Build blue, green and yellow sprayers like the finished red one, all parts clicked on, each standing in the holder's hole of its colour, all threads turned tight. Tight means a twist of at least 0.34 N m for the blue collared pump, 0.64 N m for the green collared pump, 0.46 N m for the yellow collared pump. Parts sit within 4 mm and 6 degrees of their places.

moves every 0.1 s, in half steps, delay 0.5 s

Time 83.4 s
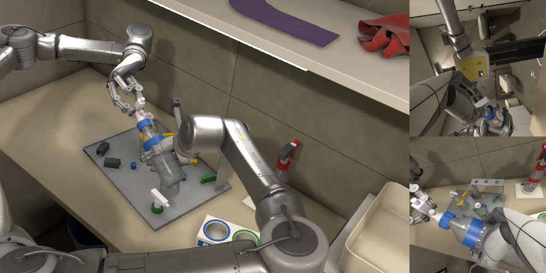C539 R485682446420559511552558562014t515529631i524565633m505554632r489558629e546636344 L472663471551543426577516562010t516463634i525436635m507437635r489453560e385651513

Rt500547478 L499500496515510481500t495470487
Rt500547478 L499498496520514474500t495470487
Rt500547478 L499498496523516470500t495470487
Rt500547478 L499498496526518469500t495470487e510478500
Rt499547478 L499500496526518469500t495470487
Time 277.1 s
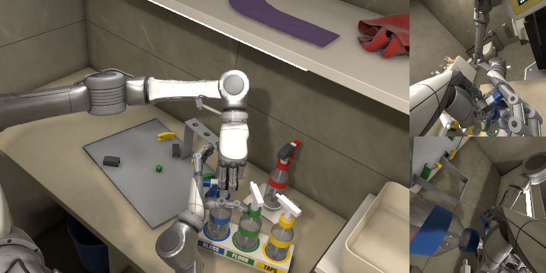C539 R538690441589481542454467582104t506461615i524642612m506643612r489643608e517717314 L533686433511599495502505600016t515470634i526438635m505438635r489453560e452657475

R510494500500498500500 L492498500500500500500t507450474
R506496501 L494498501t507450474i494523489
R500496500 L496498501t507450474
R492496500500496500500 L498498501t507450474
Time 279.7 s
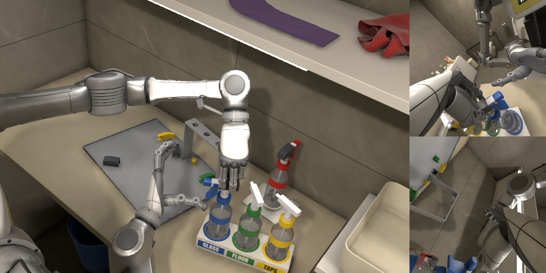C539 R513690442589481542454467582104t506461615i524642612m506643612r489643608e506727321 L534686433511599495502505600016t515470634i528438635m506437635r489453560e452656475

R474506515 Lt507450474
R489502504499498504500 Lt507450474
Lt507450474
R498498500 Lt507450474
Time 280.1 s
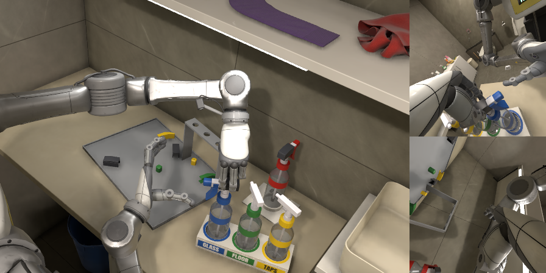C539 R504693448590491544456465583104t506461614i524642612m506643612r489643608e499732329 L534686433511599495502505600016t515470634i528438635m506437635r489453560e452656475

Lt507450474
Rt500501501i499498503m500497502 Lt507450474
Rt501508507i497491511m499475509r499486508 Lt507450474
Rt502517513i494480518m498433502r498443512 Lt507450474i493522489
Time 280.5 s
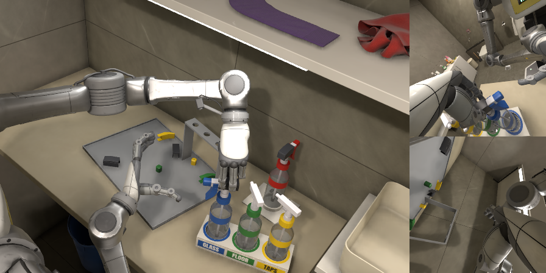C539 R497695452589498545457464583104t506461615i524642612m506643612r489643608e495734335 L534686434511599495502505600016t515470634i528438635m506437635r489453560e452656475

Rt502523515i493475518m500417480r499410486 Lt507450474
Rt502521512i495478513m502434461r501421461 Lt507450474
Rt502514507m503468466r502458454 Lt508449473i490518491
Rr501488474 Lt508449473
Rm500498494r501498492 Lt508449474i491520491
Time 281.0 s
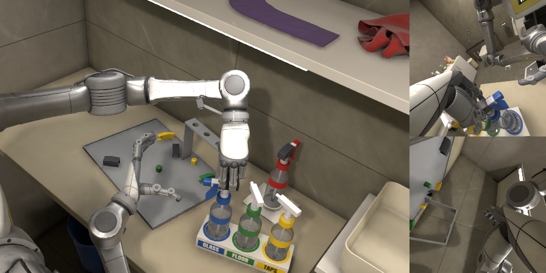C539 R497695452589498545457464583104t506462616i523640615m506636616r488640610e495734335 L534686434511599495502505600016t515470634i528438635m506437635r489453560e452656475

Rr500499496 Lt508450474i495524489m499524486
Lt507451474i496525488
Lt507451475
Lt507451475
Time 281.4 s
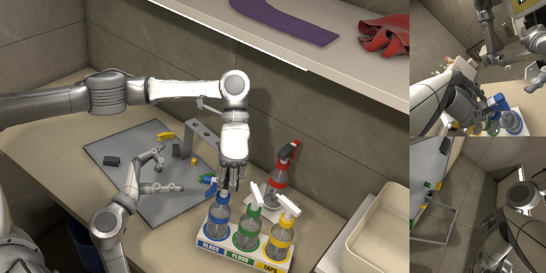C539 R498695452589498545457464583078t508488632i517614634m507549586r488546582e495734335 L534686434511599495502505600016t515471635i530440635m507437635r489453560e452656475

L497498497500498500500t507451474i494523489
L497500497500484500500t507451474
L495502497502470500500t507450474
L492502498502466499500t507450474i492522490m498525485
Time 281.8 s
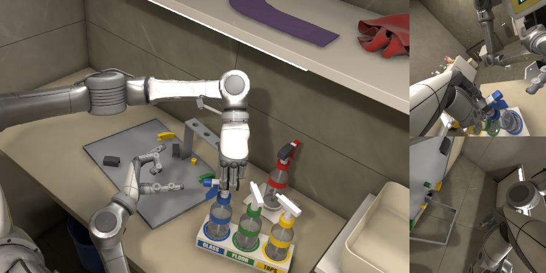C539 R497695452589498545457464583074t509490633i516613634m507547580r489543572e495734335 L534686434511599495502505600016t515469634i526437635m506437635r489453560e452656475

L494502499500472498500t507450474
L497500497500484500500t507450474i491521490
Lt508450474i490519491
Lt508450474
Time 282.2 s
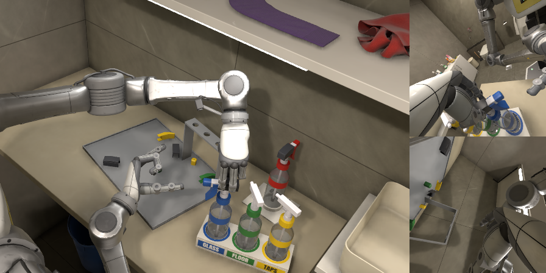C539 R498695452589498545457464583074t509490633i516613634m507547580r489543571e495734335 L534686433511599495497505600016t515470634i529438635m507437635r489453560e451657476

Lt508450474i491521490
Lt508450474i493523489
Lt508451474
Lt508451474
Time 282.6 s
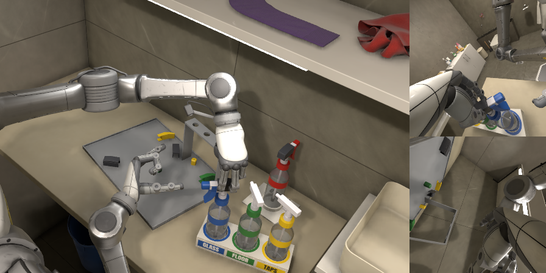C539 R497695452589498545457464583074t509490633i516613634m507547580r489543571e495734335 L533687433512599499478504597016t515470634i532440635m507437635r489453560e447658481

Lt508451474
Lt508450474
Lt508450474
Lt508451474
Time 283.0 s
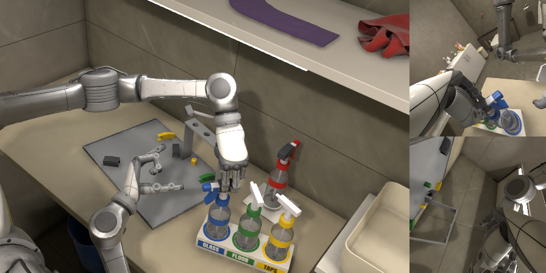C539 R497695452589498545457464583074t509490633i516613634m507547580r489543571e495734335 L533687433512599499477504597016t515469634i526437635m506437635r489453560e447658481

Lt508451474
Lt508451474
Lt508451474
Lt507451474
Lt507451474
Lt507451474
Lt507451474i495523489
Lt507451474
Lt507451475
Lt507451475i502526488
Lt507451475i503527487
Lt506451475
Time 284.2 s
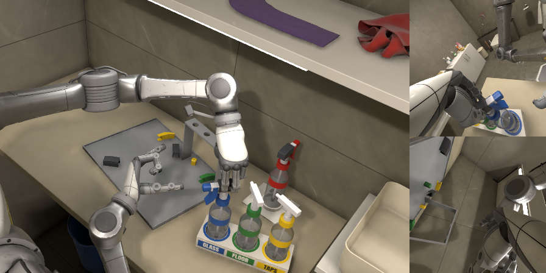C539 R497695452589498545457464583074t509490633i516613634m507547580r489543571e495734335 L533687433512599499477504597016t515470634i527437635m506437635r489453560e447658481

Lt506451475i498524489
Lt506451475i497523490
Lt506451475
Lt506451475i496521491
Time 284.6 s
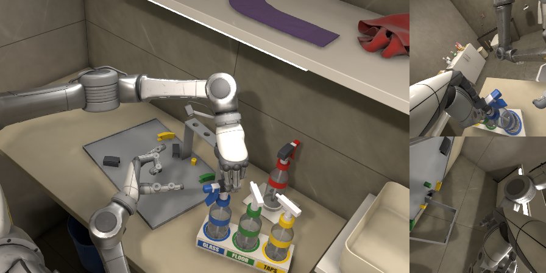C539 R497695452589498545457464583074t509490633i516613634m507547580r489543571e495734335 L533687433512599499477504597016t515469634i519437635m506438635r489453560e447658481

Lt506450474i492515493m498525485
Lt506449474i491513494
Lt506449474i491514494
Lt506450475i493519492
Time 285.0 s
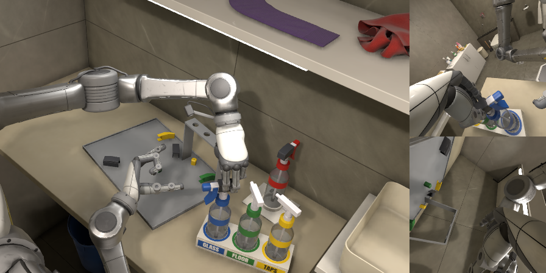C539 R497695452589498545457464583074t509490633i516613634m507547580r489543571e495734335 L533687433512599499478504597016t515470634i526438635m507437635r489453560e447658481

Lt506451475i494521491
Lt506451475
Lt506450474i493520491
Lt506450475i493519492
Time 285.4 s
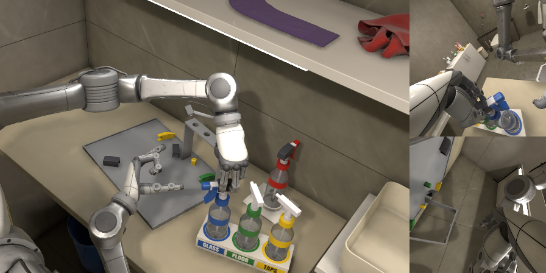C539 R497695452589498545457464583074t509490633i516613634m507547580r489543571e495734335 L533687433512599499478504597016t515470634i529438635m507437635r489453560e447658481

Lt507450474i493520491
Lt506451474i495521490
Lt506450475
Lt506451474
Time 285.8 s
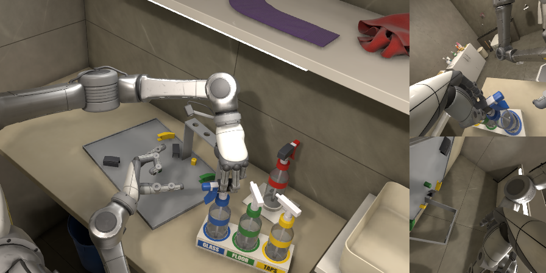C539 R497695452589498545457464583074t509490633i516613634m507547580r489543571e495734335 L533687433512599499478504597016t515470634i529438635m507437635r489453560e447658481

Lt507450474i493518492
Lt507450474
Lt507450474
Lt507450475
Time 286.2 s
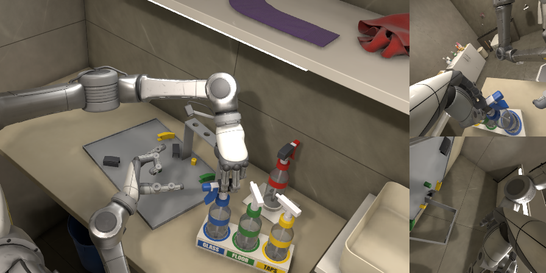C539 R497695452589498545457464583074t509490633i516613634m507547580r489543571e495734335 L533687433512599499477504597016t515470634i527437636m506437635r489453560e447658481

Lt507450474i493519491
Lt507450474
Lt507450474
Lt507451475i494521491
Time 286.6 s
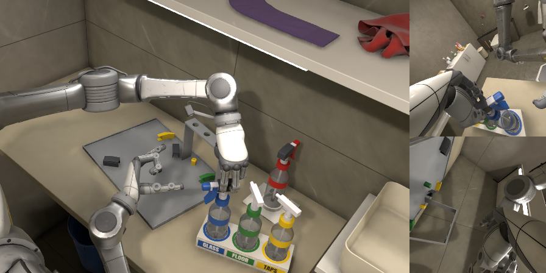C539 R497695452589498545457464583074t509490633i516613634m507547580r489543571e495734335 L533687433512599499478504597016t515470634i529438635m507437635r489453560e447658481

Lt507451475
Lt507451474i495522490
Lt507451475i497524489
Lt507451475
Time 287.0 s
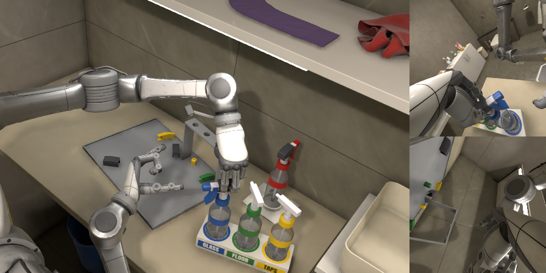C539 R497695452589498545457464583074t509490633i516613634m507547580r489543571e495734335 L533687433512599499478504597016t515470634i527437635m507437635r489453560e447658481

Lt506451475i499525488
Lt506451475i502528487
Lt506451475i501527487
Lt506451475i498523490
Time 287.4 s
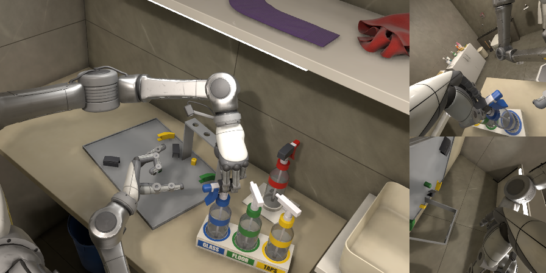C539 R497695452589498545457464583074t509490633i516613634m507547580r489543571e495734335 L533687433512599499477504597016t515469634i524436636m506437635r489453560e447658481

Lt506451474i497521490
Lt505451475i498522490
Lt505451475i500525488
Lt505451475i498524489
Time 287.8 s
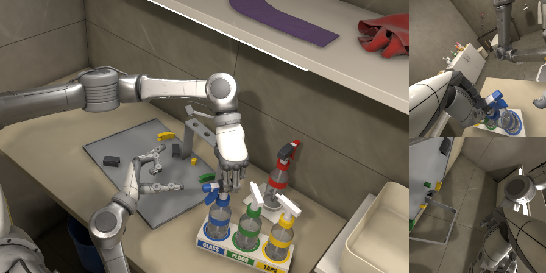C539 R497695452589498545457464583074t509490633i516613634m507547580r489543571e495734335 L533687433512599499478504597016t515470634i523437635m506437635r489453560e447658481

Lt505451475i496520491
Lt505451475i496518492m498526484
Lt505451475
Lt505451475i497520491
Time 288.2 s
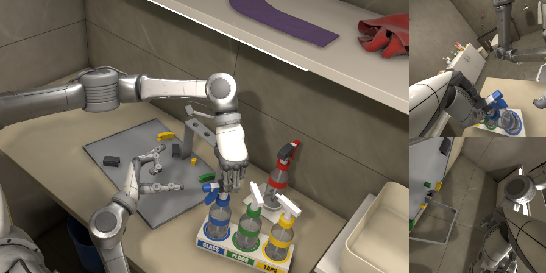C539 R497695452589498545457464583074t509490633i516613634m507547580r489543571e495734335 L533687433512599499478504597016t515469634i523437635m506437635r489453560e447658481

Lt505451475i496519492
Lt505451475i495517493
Lt505450475i494515494
Lt505451475i494516493
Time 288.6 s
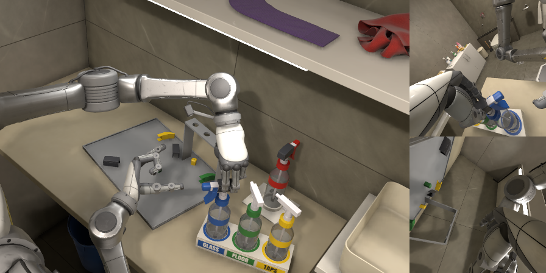C539 R497695452589498545457464583074t509490633i516613634m507547580r489543571e495734335 L533687433512599499477504597016t515470634i525438635m507437635r489453560e447658481

Lt505451475i495519492
Lt505451475i496520491
Lt505451475i496520491
Lt505451475i495519492
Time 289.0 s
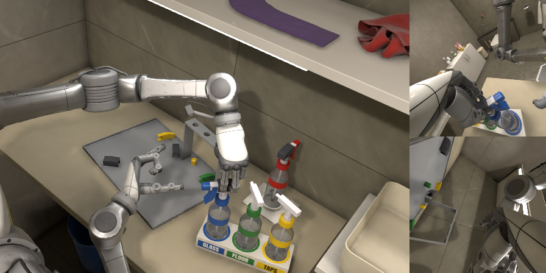C539 R497695452589498545457464583074t509490633i516613634m507547580r489543571e495734335 L533687433512599499477504597016t515470634i529438635m507437635r489453560e447658481

Lt505451475i494516493
Lt505451475i495518492
Lt505451475i496521491
Lt505451475
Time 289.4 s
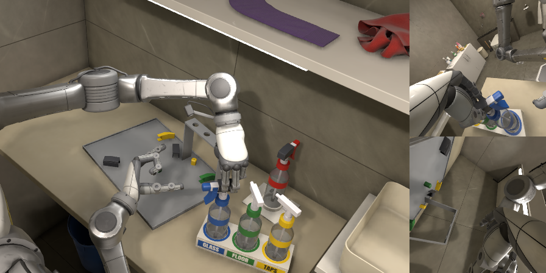C539 R497695452589498545457464583074t509490633i516613634m507547580r489543571e495734335 L533687433512599499478504597016t515470634i527438635m507437635r489453560e447658481

Lt505451475i496520491
Lt505451475
Lt503455480i495517493m498524486
Lt501478494i496507498m499512495
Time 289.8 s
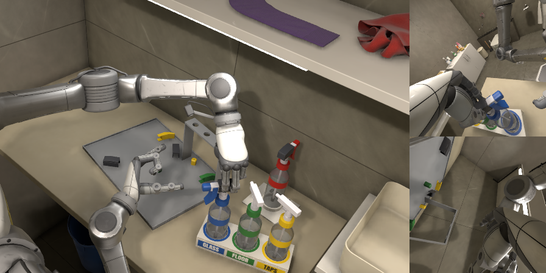C539 R497695452589498545457464583074t509490633i516613634m507547580r489543571e495734335 L533687433512599499478504597016t515469634i526437636m507437635r489453560e447658481

Lt500499500i499499500m499500500
Lt500500499i500499500
Lt500500499i500499500m500499500
Li500499500m500499500
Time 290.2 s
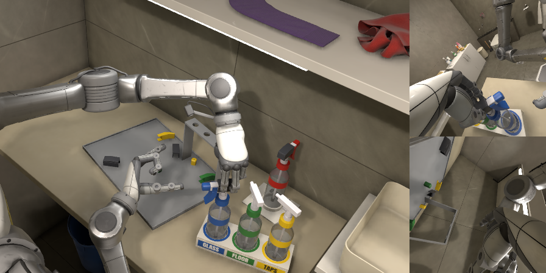C539 R497695452589498545457464583074t509490633i516613634m507547580r489543571e495734335 L533687433512599499477504597016t515470634i529438635m507437635r489453560e447658481

Lt500500499i500498500m500498500
Lt500503500i500493500m500494500r500501502
Lt500501500i499493499m500493499r500502505
Lt500499501i499495500m500495500r500501506
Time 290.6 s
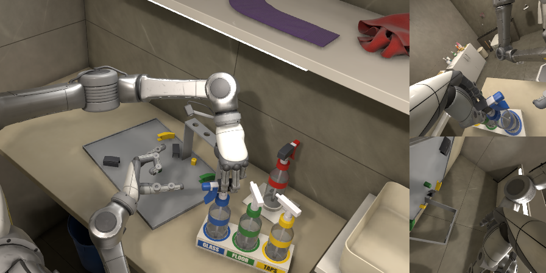C539 R497695452589498545457464583074t509490633i516613634m507547580r489543571e495734335 L533687433512599499478504597020t515472635i528436636m507436636r489453560e447658481

Rt501503500i500496501 Lt501496500m500499500r500501506
R501500504494500507500t501507501i500490502 L496482499i499500500r500501505
R505504513486500515500t502509501i500488502 L494458499r500502504
R512512529478498524500t502510501i500488501 L494448501r500501503
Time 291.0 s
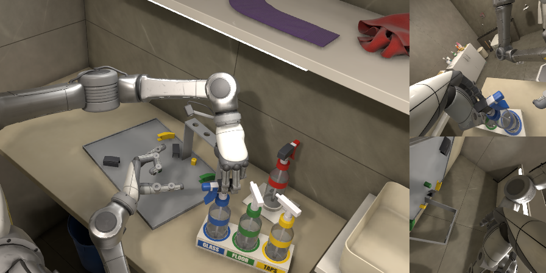C539 R497695452589498545457464583074t509490633i516613634m507547580r489543571e495734335 L533687433512599499477504597026t515474634i527432636m507432636r489454561e447658481

R518524545472498531500t502511500i500489500 L494452499t500499500r500501502
R524534555470498534500t502511500i500491499e520476564 L496468499
R527538560469496536500t502510500i500491500
R529540562469496536500t502510500i500491500
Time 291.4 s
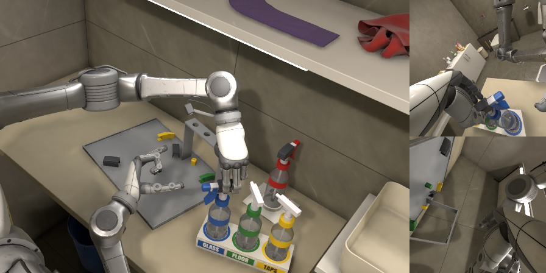C539 R498695453589502545458465584066t510495634i517606635m507547580r489543571e495734335 L533685433512599499477504597026t515471634i526429635m507429636r489455569e447658481

R531542561470498534500t502510500i500489500
R531542561472498533500t502510500i500489500 L496498499
R534544559472496531500t501508500i499489500
R534546557474496531500t501507500i499495500e541446553
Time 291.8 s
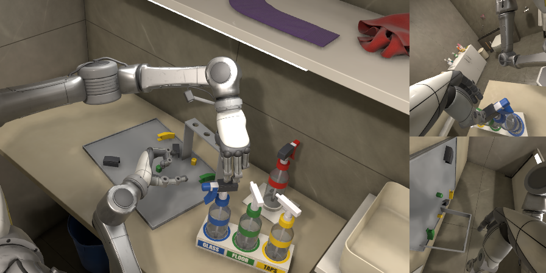C539 R503702463585530543464474589045t512508634i517592635m507547580r489543571e497731346 L533676433512599499478504597025t515470634i526429635m507429635r489457571e448652481

R537548554474498531500t501504500i500498499e550436549
R539546546477498528500t500512498i502484496m500500499r500501499e537444544
R537542537480498524500t500499500i500498500m500500501r501500500
R527534527485498519500t500500501m500500501
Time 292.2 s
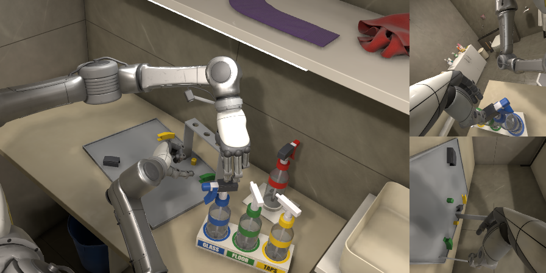C539 R509713476574558536467485593027t514520634i517579636m507547580r489543571e501724358 L533676433512599499477504597025t515470634i526429635m507429635r489457571e448652481

R517524514491500512500t500498501m500500501r500500501
R509512504496500507500
hold
R500498498500500500500
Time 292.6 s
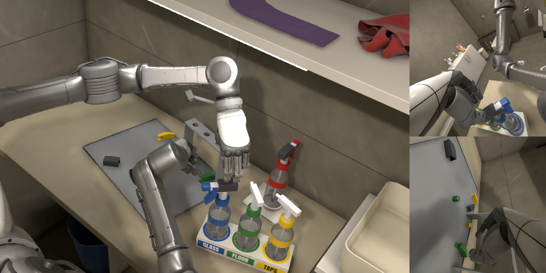C539 R516724486559577524467496594012t515529633i517568634m507547580r489544571e509713369 L533676433512599499477504597025t515470634i526429635m507429635r489457571e448652481

hold
hold
hold
hold
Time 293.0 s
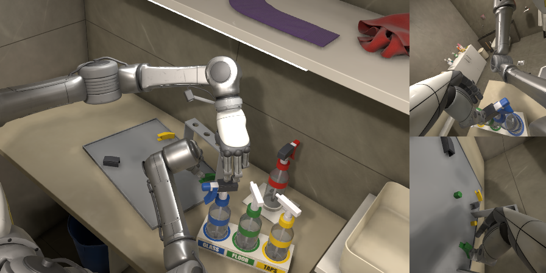C539 R520729489553583520467499594017t515527634i516573635m507547581r489543572e510709373 L533676433512599499478504597025t515470634i526429635m507429635r489457571e448652481

L499498498
hold
L500498498
hold
L499500498
hold
R500502500
R507514504
R515526506
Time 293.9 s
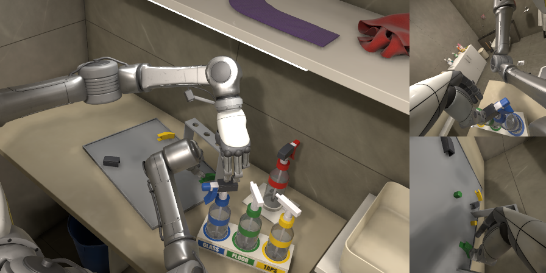C539 R520729489553583520467499594016t515528634i516573635m507547581r489544572e510709373 L533676433512599499478504597025t515470634i526429635m507429635r489457571e448652481

R517530506
R517528506500500498500
R516524504
R512516501
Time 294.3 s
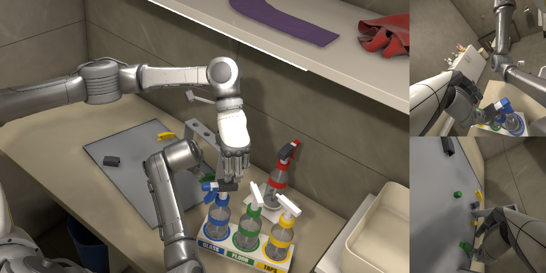C539 R520730489553583519467499594016t515528634i516573635m507547581r489544572e510709373 L533677433512599499478504597025t515470634i526429635m507429635r489457571e448652481

R504506501
hold
R499498498
R499498498t501503500i500498500
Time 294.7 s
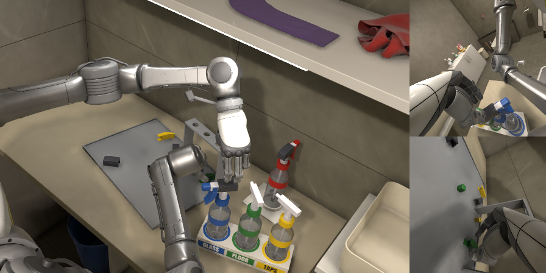C539 R523736491553583519467499594016t515528634i516573635m507547581r489544572e509710373 L533677433512599499478504597025t515470634i526429635m507429635r489457571e448652481

Rt501505500i500495500
Rt501505500
Rt501504500i500495500
Rt501504500i501495500
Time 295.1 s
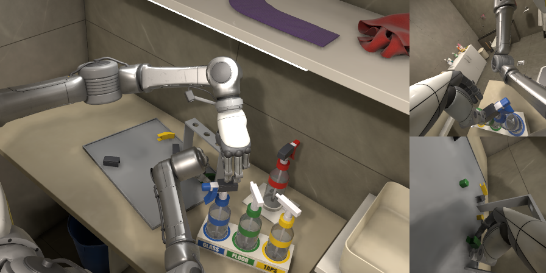C539 R525738491553582519467499594016t515528634i516573635m507547581r489544572e509710373 L533676433512599499478504597025t515470634i526429635m507429635r489457571e448652481

Rt501504500i501495500
Rt501504500i501495500
Rt500501500
Rt500503499i500495498m500500499r500500499
Rt501508498i501492497m500500497r500500497
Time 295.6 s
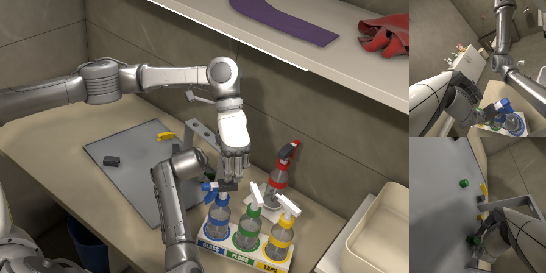C539 R525738491553582519467499594009t516533634i516568636m507547581r489544572e509710372 L533677433512599499478504597025t515470634i526429635m507429635r489457571e448652481

Rt501512496i501489496m500500496
Rt501512497i502490497r500500497
Rt501512497m500500497r500500497
Rt501511497i502489497m500500497r500500497
